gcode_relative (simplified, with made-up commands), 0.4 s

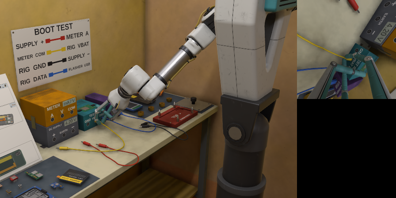R 687 -177 32, 64 1 -77, 77 2 64, 34, tips 0 53 154, 7 -4 198, -8 -5 198. Base. Camera -296 766 646, 57 -74 -36, -79 -62 1

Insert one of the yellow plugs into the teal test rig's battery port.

G91 G1 X-0.5 Y-0.5 Z0.1 A0.0 B0.0 C0.0 S34.1
M100 (index) -2.1 -0.3 -0.5
M100 (middle) 4.4 -0.8 -0.5
